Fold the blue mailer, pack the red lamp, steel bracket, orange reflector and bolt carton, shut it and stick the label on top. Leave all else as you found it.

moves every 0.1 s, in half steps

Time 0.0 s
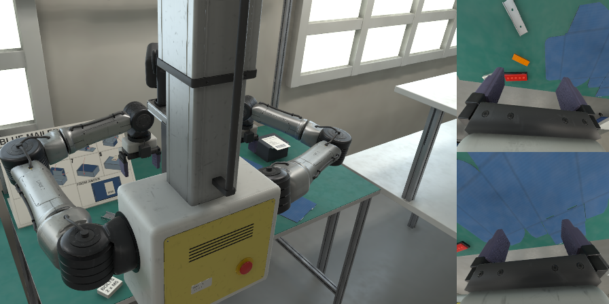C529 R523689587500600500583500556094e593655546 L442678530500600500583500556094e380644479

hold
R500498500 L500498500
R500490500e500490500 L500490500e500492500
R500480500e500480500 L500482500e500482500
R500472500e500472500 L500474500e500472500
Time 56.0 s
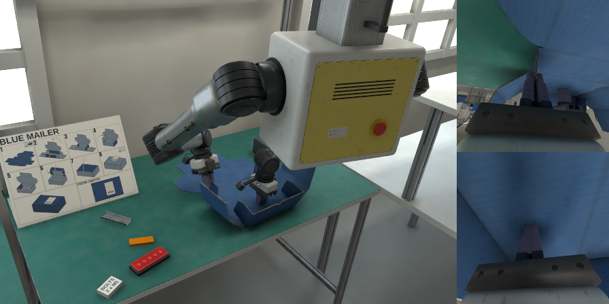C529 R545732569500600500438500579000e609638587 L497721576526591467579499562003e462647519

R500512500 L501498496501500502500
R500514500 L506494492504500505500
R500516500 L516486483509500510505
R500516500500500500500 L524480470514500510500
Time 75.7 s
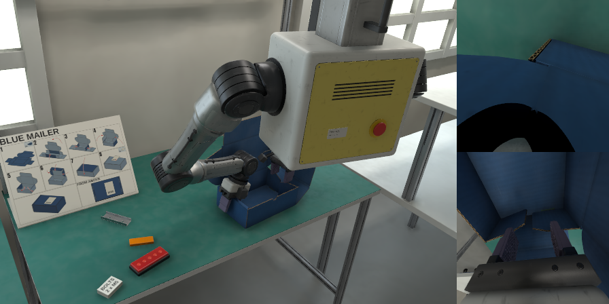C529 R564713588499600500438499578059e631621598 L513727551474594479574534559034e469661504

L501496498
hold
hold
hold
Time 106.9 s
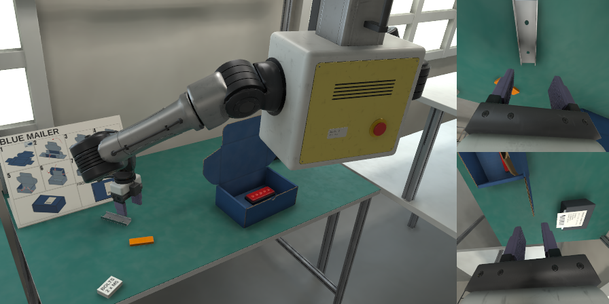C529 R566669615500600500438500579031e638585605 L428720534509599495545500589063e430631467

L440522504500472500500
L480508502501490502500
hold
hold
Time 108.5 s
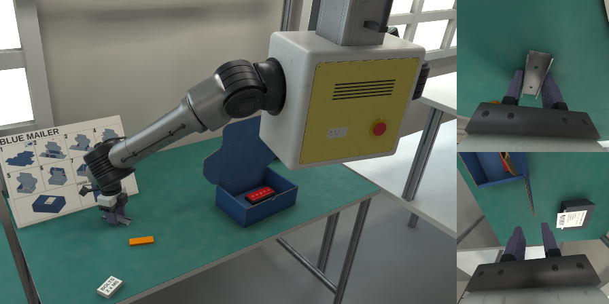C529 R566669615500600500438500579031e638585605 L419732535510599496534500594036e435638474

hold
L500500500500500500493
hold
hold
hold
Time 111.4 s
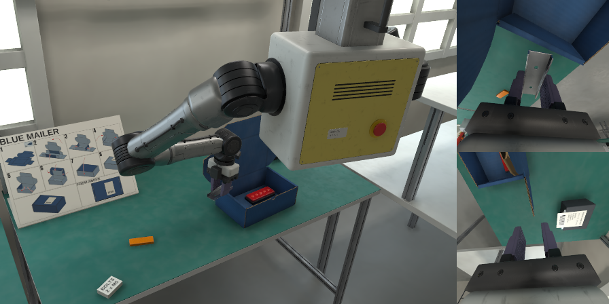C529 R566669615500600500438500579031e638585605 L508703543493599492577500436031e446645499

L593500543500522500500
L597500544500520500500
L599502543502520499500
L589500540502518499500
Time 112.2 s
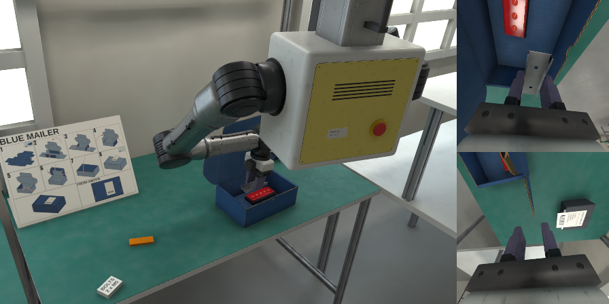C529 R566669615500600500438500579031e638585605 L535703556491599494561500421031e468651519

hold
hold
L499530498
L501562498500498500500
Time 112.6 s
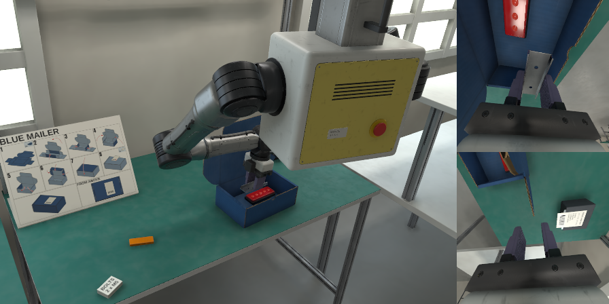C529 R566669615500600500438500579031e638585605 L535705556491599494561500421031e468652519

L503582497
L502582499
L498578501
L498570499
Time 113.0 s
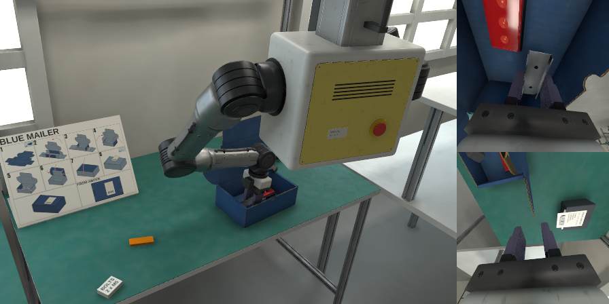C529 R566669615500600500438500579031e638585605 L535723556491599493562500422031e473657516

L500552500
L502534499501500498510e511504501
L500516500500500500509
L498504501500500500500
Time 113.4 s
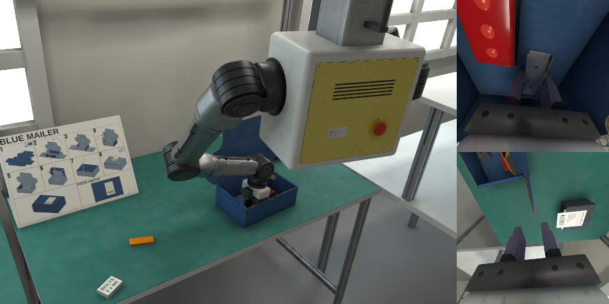C529 R566669615500600500438500579031e638585605 L535731555492599493562500421031e475658515

hold
hold
hold
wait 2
L500456500
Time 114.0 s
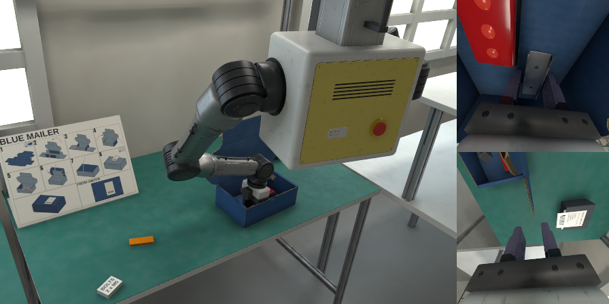C529 R566669615500600500438500579031e638585605 L535731555492599493562500422040e475658515

L498414501
L492400500
L486410494500500500504
L472426483500502500500
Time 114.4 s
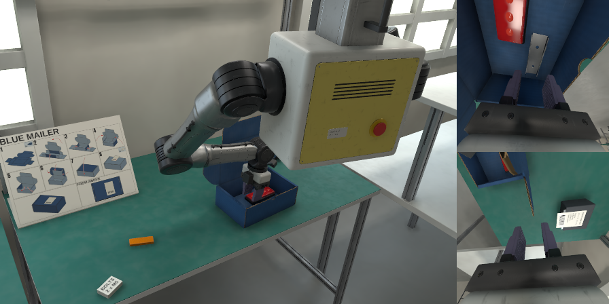C529 R566669615500600500438500579031e638585605 L534712555492600494562500422040e468653516

L453444475500502500509
L431464467498502501500
L418482458498504501506
L411490454500504500500
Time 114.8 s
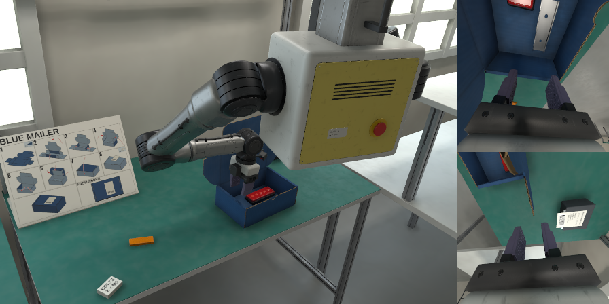C529 R566669615500600500438500579031e638585605 L521704548492600494560500420055e455648509

L408494451500504500503e420458437
L406494451499506498500
L406496453501508498500
L408496453501512498500
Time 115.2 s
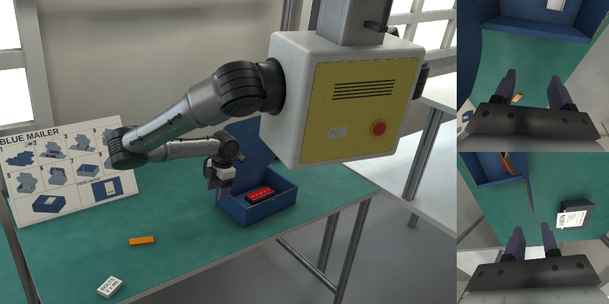C529 R566669615500600500438500579031e638585605 L501703538493600495557500418058e439639495

L408500453501516496500
L409506455503518495500
L411514454503518495500
L414524453501516496500
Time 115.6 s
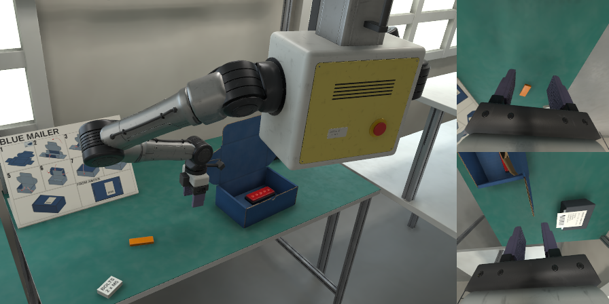C529 R566669615500600500438500579031e638585605 L482704528496600497546500411058e428627478

L416534457501514498500
L416542459501512498500
L418546458501512498500
L418548458501512498500
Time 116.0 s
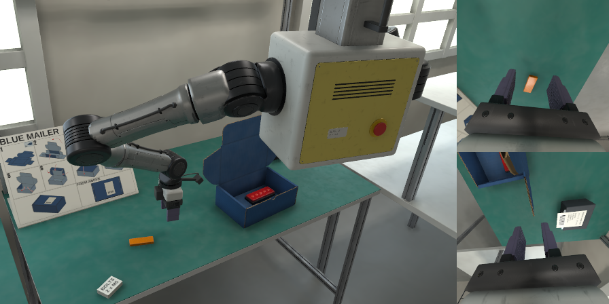C529 R566669615500600500438500579031e638585605 L464712519498600498537499407058e424619467

L418548458501512498500
L418548458501510498500
L424544463501510498500
L453526475502506499500
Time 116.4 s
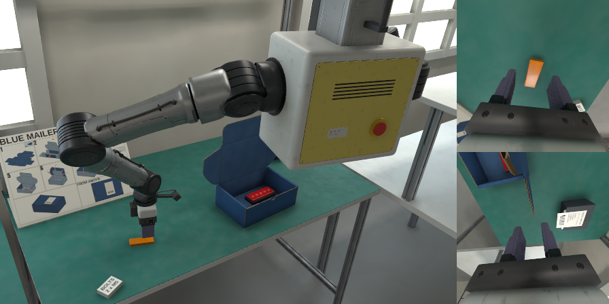C529 R566669615500600500438500579031e638585605 L447723510500600499529499404058e423616461

L483508491
hold
hold
L502518501500502500496e502510514
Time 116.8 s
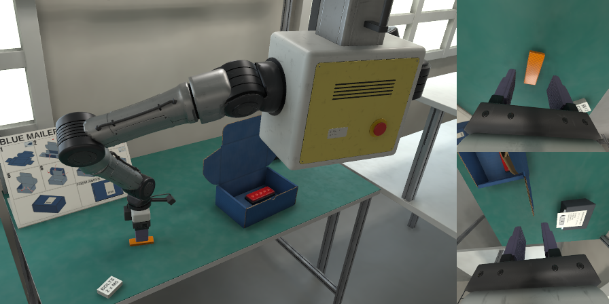C529 R566669615500600500438500579031e638585605 L444724509500600500528500404058e423615460

L502538501500504500493
L503542503
L502534501
L500520500500500500495
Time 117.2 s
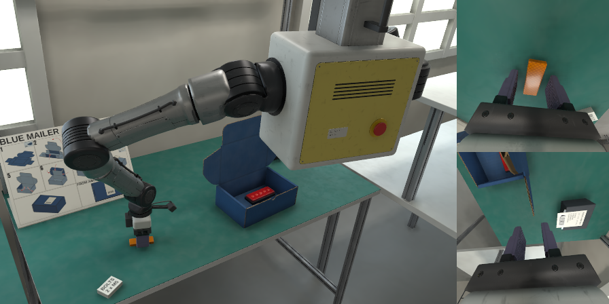C529 R566669615500600500438500579031e638585605 L445731509500600500527500404051e425620464

hold
hold
L499498498500500500493
hold
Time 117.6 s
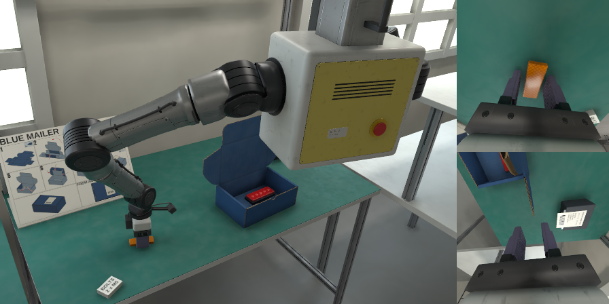C529 R566669615500600500438500579031e638585605 L445732509500600500526500404039e425621464

L500500500500500500493
hold
L500500500500500500493
hold
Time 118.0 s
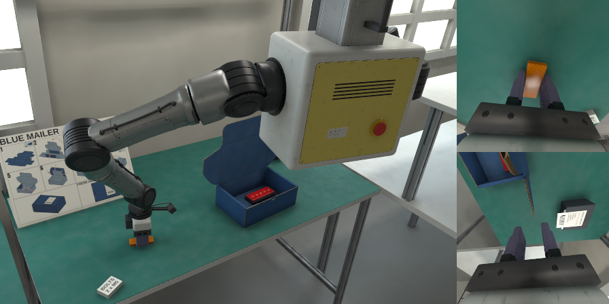C529 R566669615500600500438500579031e638585605 L445732509500600500526500404027e425621464

L500500500500500500493
hold
L500500500500500500493
L500500500500500500504
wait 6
L503474503
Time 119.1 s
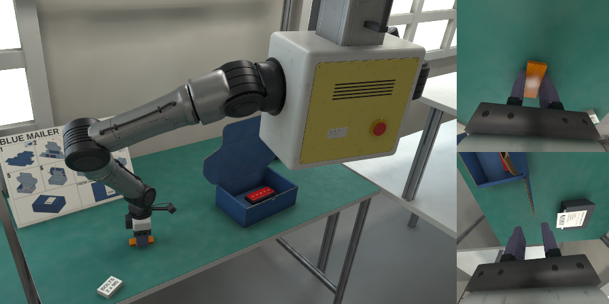C529 R566669615500600500438500579031e638585605 L445732509500600500526500404027e425621464

L511448507500498500500
L531440518500494500500
L555444529500492500500
L573448540500490500500
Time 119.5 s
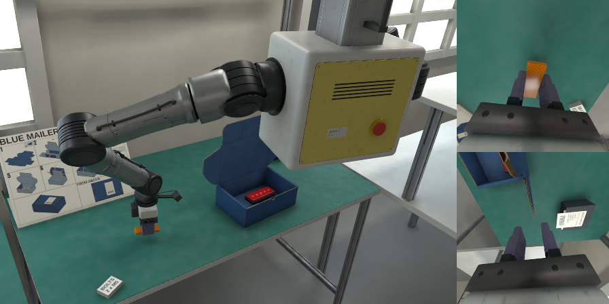C529 R566669615500600500438500579031e638585605 L451721513500600500530500405027e423616462

L579448545500490500500
L579450545500488500500
L581452544499488498500
L583454546499488498500e509524550
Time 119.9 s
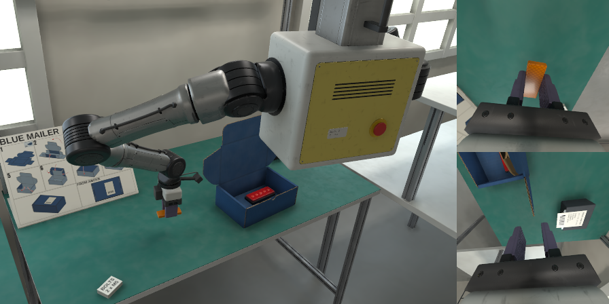C529 R566669615500600500438500579031e638585605 L468710522500600500538500408027e424620468

L584458548500486500500
L584470548500484500500
L587482546500482500500
L591490550500482500500
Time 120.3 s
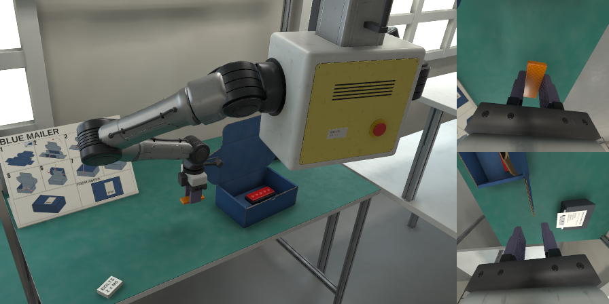C529 R566669615500600500438500579031e638585605 L486703532500600500549500413027e429628481

L591496552500482500500
L591500552500486500500
L592502549500490500500
L592502549500494500500
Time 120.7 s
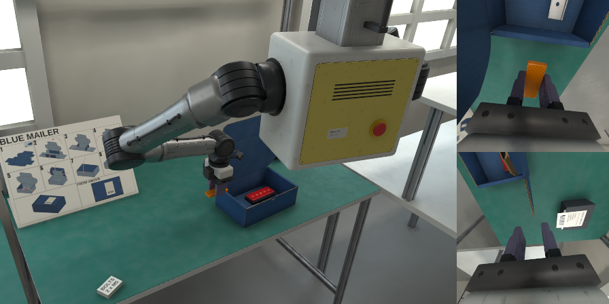C529 R566669615500600500438500579031e638585605 L506702543500600500558500418027e441640497

L591502550e567536574
L591502552502498499500e570530573
L591500552e575526569
L593500551500498500500
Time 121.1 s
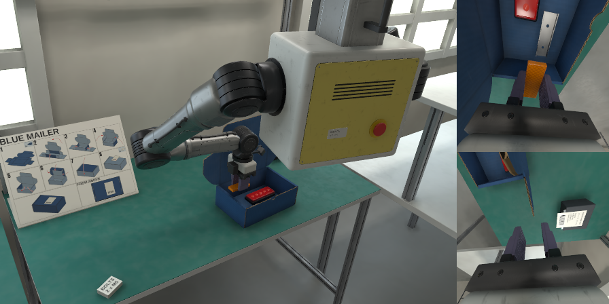C529 R566669615500600500438500579031e638585605 L525703554500600500559500419027e456647512

L591502552
L591502552499498498500
L591502550
L591500550502496499500
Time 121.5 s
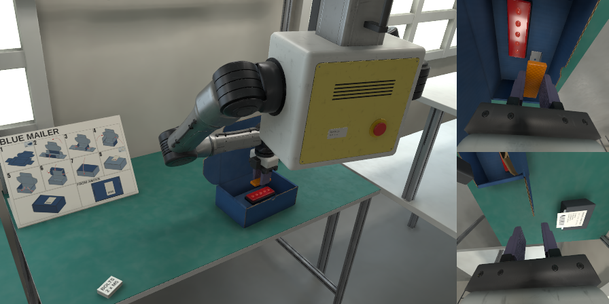C529 R566669615500600500438500579031e638585605 L544703565500600499560499420027e474651524

L586500547
L555500529
L518500511
hold
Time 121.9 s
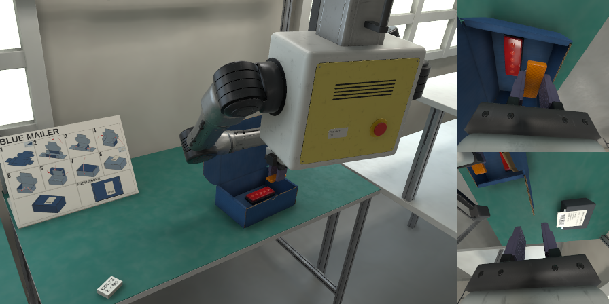C529 R566669615500600500438500579031e638585605 L557703572500600500561500421027e486652530

hold
L502530499
L501562498500498500500
L499582496
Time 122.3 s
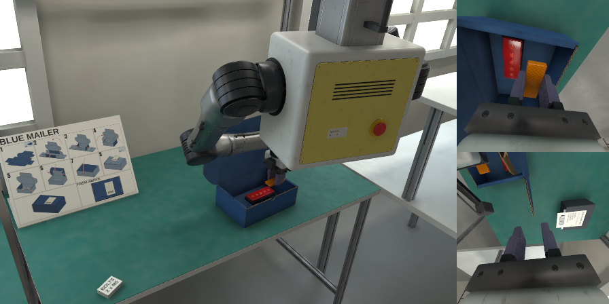C529 R566669615500600500438500579031e638585605 L556710572500600500562500422027e487653528

L499584498500500500500
L500580500e524514490
L500570500
L500552500
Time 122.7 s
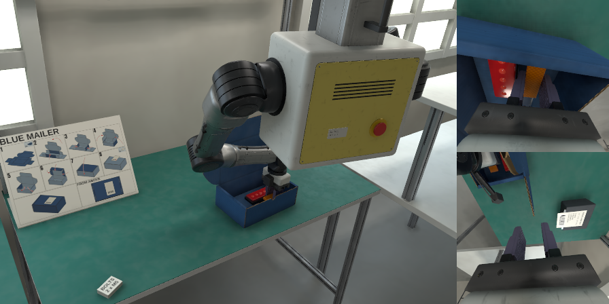C529 R566669615500600500438500579031e638585605 L556727572500600500562500421027e493657526

L499534498500500500510
L500516500500500500509
hold
hold
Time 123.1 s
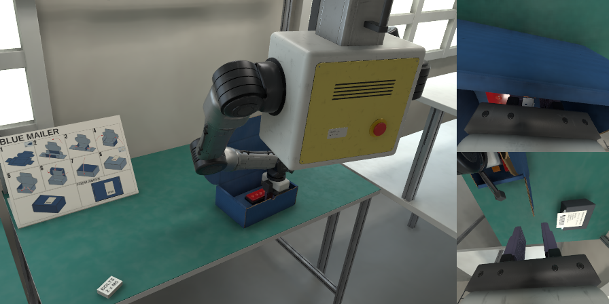C529 R566669615500600500438500579031e638585605 L556731571500600500562500421031e495658525

hold
hold
hold
hold
L500456500
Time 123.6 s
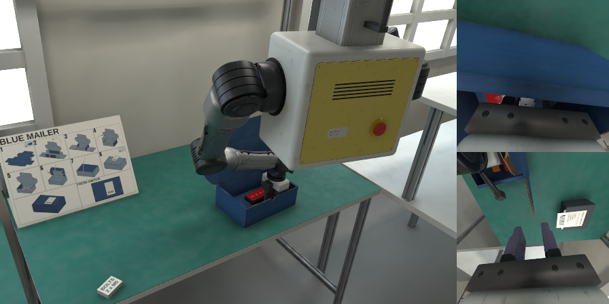C529 R566669615500600500438500579031e638585605 L556731571500600500562500422036e495658525

L500412500
L493398498
L486410490500498500505
L473426475498496501500e450482501
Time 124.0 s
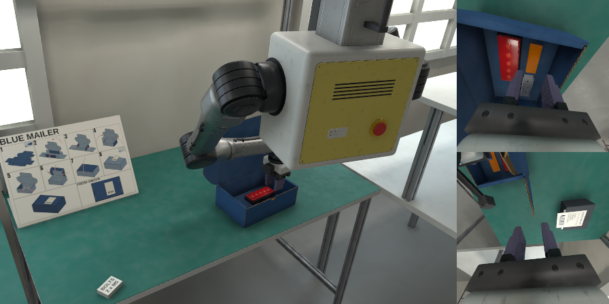C529 R566669615500600500438500579031e638585605 L555710570500600500563500422036e487654527

L457446463498496501511
L441468449499494502500
L428484436497492503506
L421492428496492501500
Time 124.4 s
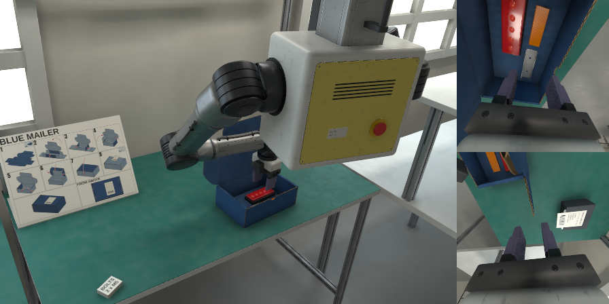C529 R566669615500600500438500579031e638585605 L542704558499600499566500425053e473653521

L419496427498492501506
L419498427498490501500
L421498428496490501506
L420496428497492503500
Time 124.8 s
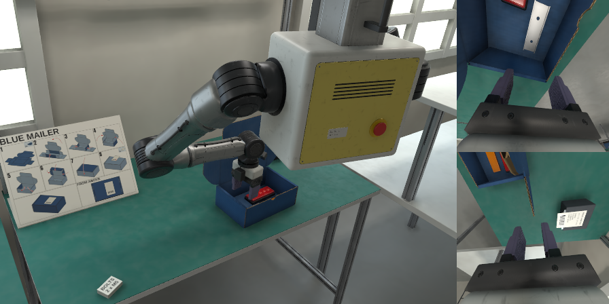C529 R566669615500600500438500579031e638585605 L525703543499600498571499430065e456651506

L420496430499492502505e428470430
L420496428498492501500e430464427
L420498428498492501500e434458422
L421498428498490501500
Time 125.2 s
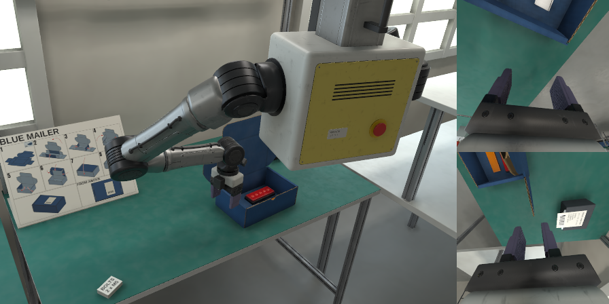C529 R566669615500600500438500579031e638585605 L508702528498600497575500434070e441644490

L421500428496490501500
L420502428497492503500
L422506430499492502500
L422512430498492501500
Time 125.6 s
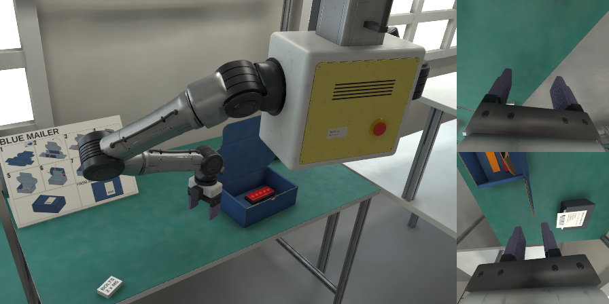C529 R566669615500600500438500579031e638585605 L491703512497600495580499439070e430632472

L422518430498492501500
L422524430499492502500
L423526432499490502500
L423526432498490501500
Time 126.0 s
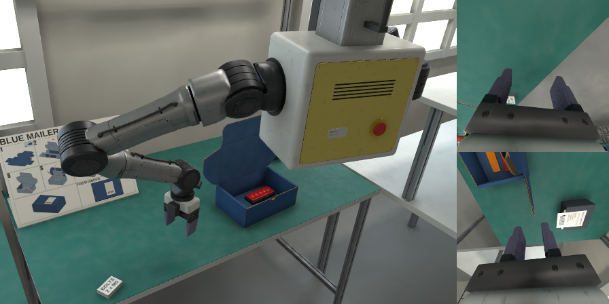C529 R566669615500600500438500579031e638585605 L474708497496600494583500445070e425619457

L422526430498492501500
L422526430498492501500
L425526431499492502500
L423526432499492502500
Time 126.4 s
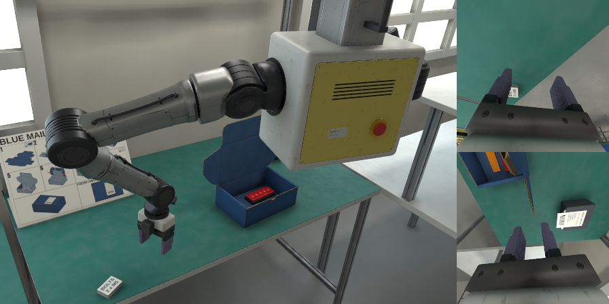C529 R566669615500600500438500579031e638585605 L458714482496600493587500450070e423608447

L425526431498492501500
L423524432498492501500
L423524432498492501500
L422526430499490502500
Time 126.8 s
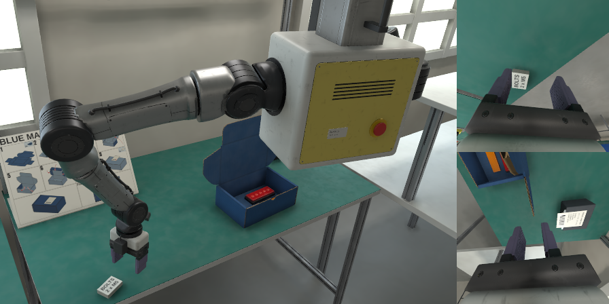C529 R566669615500600500438500579031e638585605 L441720468496600491589500455070e423601443

L428524434499492502500
L456514459
L485504486500498500500
hold
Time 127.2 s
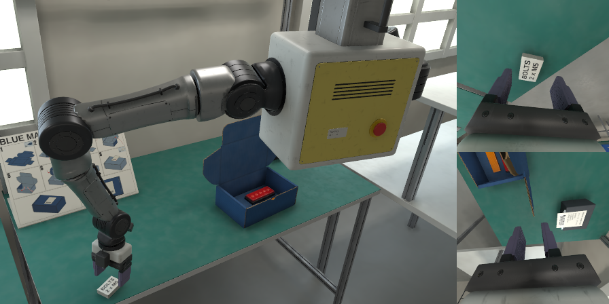C529 R566669615500600500438500579031e638585605 L433722460496599491591500458070e423599441

L501500502
hold
L499504502500500500496
L494520500500502500500
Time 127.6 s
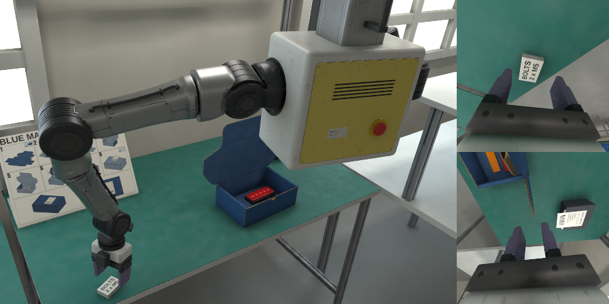C529 R566669615500600500438500579031e638585605 L433723460496599491591500458070e423599441

L487538498500504500493
L491544499
L498540499500500500494
L500524500
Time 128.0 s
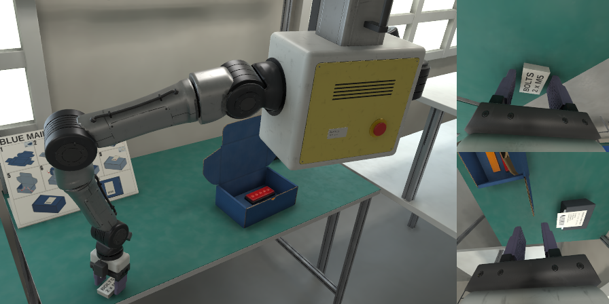C529 R566669615500600500438500579031e638585605 L432732460496599491590500457057e424606443

hold
hold
L500498500500502500493
L500500500
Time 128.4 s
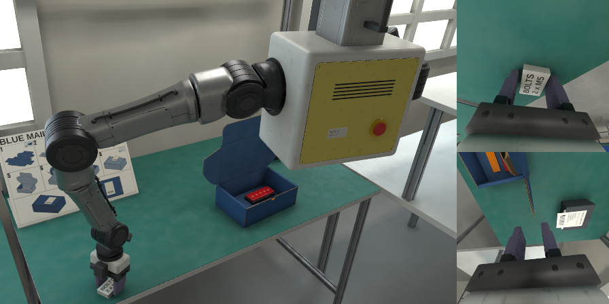C529 R566669615500600500438500579031e638585605 L432732460496599491590500456051e424607444

L500500500500500500493
hold
L500500500500500500493
hold
